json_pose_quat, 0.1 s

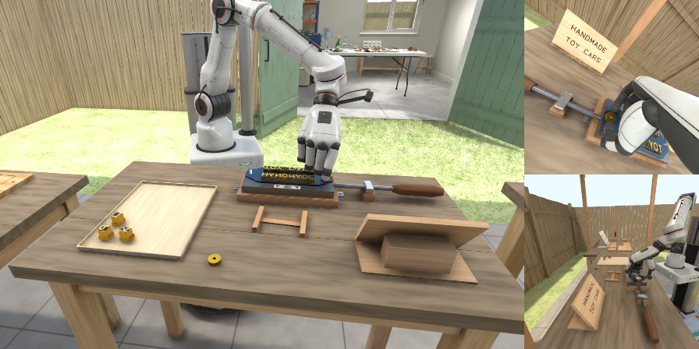R 586 273 902, 2 -1 -100, 90 -44 3, 15, tips 24 41 154, 24 92 156, 9 62 105, -14 58 94, -31 55 84. Base. Camera 1246 -38 1294, -86 17 -47, 20 98 -1
{"arm": {"position": [0.586, 0.273, 0.902], "rotation": [0.011, 0.848, 0.530, 0.007], "gripper": 0.015, "thumb": [0.024, 0.041, 0.154], "index": [0.024, 0.092, 0.156], "middle": [0.009, 0.062, 0.105], "ring": [-0.014, 0.058, 0.094], "little": [-0.031, 0.055, 0.084]}, "base": [0.000, 0.000, 0.000]}

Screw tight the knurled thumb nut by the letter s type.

{"arm": {"ring": [-0.014, 0.057, 0.093], "little": [-0.030, 0.055, 0.084]}}
